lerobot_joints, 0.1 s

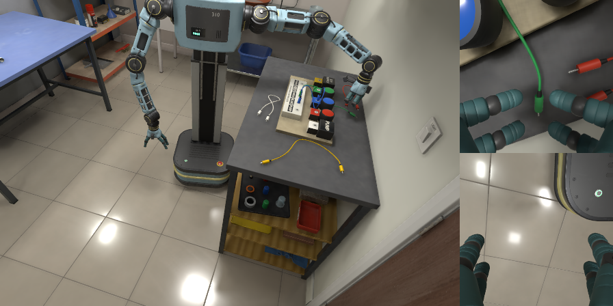R joints 19 30 -102 47 -137 19 149, 203 -291 449, 0 0 -100, 0 100 0, 112, tips 19 -66 131, 19 66 131, -19 66 131, -19 -66 131. L joints 53 97 -80 50 112 -72 -89, 240 754 906, 0 0 -100, -78 63 0, 23, tips 19 19 109, 19 -20 109, -19 -19 109, -19 20 109. Torso joints 714. Base. Camera 1347 114 1612, -70 4 -72, -4 99 9
{"right_j1.pos": 19.1, "right_j2.pos": 30.0, "right_j3.pos": -102.4, "right_j4.pos": 46.9, "right_j5.pos": -136.7, "right_j6.pos": 18.7, "right_j7.pos": 149.2, "right_grip.pos": 100, "right_thumb_x.pos": 18.6, "right_thumb_y.pos": -65.9, "right_thumb_z.pos": 131.1, "right_index_x.pos": 18.6, "right_index_y.pos": 65.7, "right_index_z.pos": 131.2, "right_middle_x.pos": -18.6, "right_middle_y.pos": 65.7, "right_middle_z.pos": 131.2, "right_ring_x.pos": -18.6, "right_ring_y.pos": -65.7, "right_ring_z.pos": 131.2, "left_j1.pos": 52.6, "left_j2.pos": 96.8, "left_j3.pos": -79.8, "left_j4.pos": 49.8, "left_j5.pos": 111.6, "left_j6.pos": -72.3, "left_j7.pos": -88.9, "left_grip.pos": 21, "left_thumb_x.pos": 18.6, "left_thumb_y.pos": 19.4, "left_thumb_z.pos": 108.9, "left_index_x.pos": 18.6, "left_index_y.pos": -20.1, "left_index_z.pos": 109.2, "left_middle_x.pos": -18.6, "left_middle_y.pos": -19.3, "left_middle_z.pos": 108.9, "left_ring_x.pos": -18.6, "left_ring_y.pos": 19.9, "left_ring_z.pos": 109.1, "t1.pos": 714.1, "forward.pos": 0.0, "left.pos": 0.0, "turn_left.pos": 0.0}

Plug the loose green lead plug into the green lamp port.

{"right_j1.pos": 19.1, "right_j2.pos": 30.0, "right_j3.pos": -102.3, "right_j4.pos": 46.8, "right_j5.pos": -136.7, "right_j6.pos": 18.6, "right_j7.pos": 149.2, "right_grip.pos": 100, "right_thumb_x.pos": 18.6, "right_thumb_y.pos": -65.8, "right_thumb_z.pos": 131.2, "right_index_x.pos": 18.6, "right_index_y.pos": 65.7, "right_index_z.pos": 131.2, "right_middle_x.pos": -18.6, "right_middle_y.pos": 65.7, "right_middle_z.pos": 131.2, "right_ring_x.pos": -18.6, "right_ring_y.pos": -65.7, "right_ring_z.pos": 131.2, "left_j1.pos": 51.7, "left_j2.pos": 94.6, "left_j3.pos": -81.4, "left_j4.pos": 46.8, "left_j5.pos": 113.2, "left_j6.pos": -70.9, "left_j7.pos": -91.5, "left_grip.pos": 21, "left_thumb_x.pos": 18.5, "left_thumb_y.pos": 19.3, "left_thumb_z.pos": 108.8, "left_index_x.pos": 18.6, "left_index_y.pos": -20.1, "left_index_z.pos": 109.3, "left_middle_x.pos": -18.6, "left_middle_y.pos": -19.2, "left_middle_z.pos": 109.0, "left_ring_x.pos": -18.6, "left_ring_y.pos": 20.4, "left_ring_z.pos": 109.3, "t1.pos": 714.2, "forward.pos": 0.1, "left.pos": 0.0, "turn_left.pos": 0.0}
